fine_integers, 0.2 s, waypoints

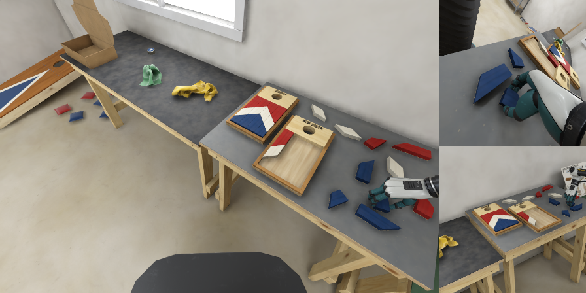R 334 -578 21, 0 0 -100, 36 93 0, 40, tips 15 19 124, 24 74 126, 7 74 125, -10 40 61, -21 40 55. Base. Head -1 50. Camera 69 -9 679, 63 -1 -77, -2 -100 0
33428,-57785,2113,5786,30868,-15,3956,1530,1918,12429,2356,7373,12567,676,7375,12522,-961,4003,6114,-2075,4047,5489,0,0,0,-227,8809

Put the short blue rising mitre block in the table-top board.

33419,-57764,2195,5894,30799,7,2583,1636,3389,12145,2273,6524,12435,651,6620,12333,-961,4003,5814,-2081,3994,5374,4,12,-8,-227,8809
